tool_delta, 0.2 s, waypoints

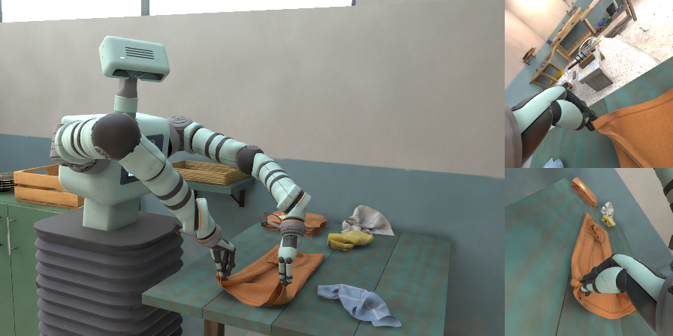R -65 468 1147, 0 100 0, 74 0 67, 0, tips 12 39 105, 19 43 106, 4 37 105. L 90 453 1069, -1 100 0, 11 0 99, 0, tips 11 -51 97, 17 -33 101, 5 -30 101. Base. Camera 1324, 0 16 99, 100 -3 0

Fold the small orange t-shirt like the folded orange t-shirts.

R494500505500500499500t507540474i496473484m501488492 L509499506500500502500t506482487i497517489m500504498 B500500500
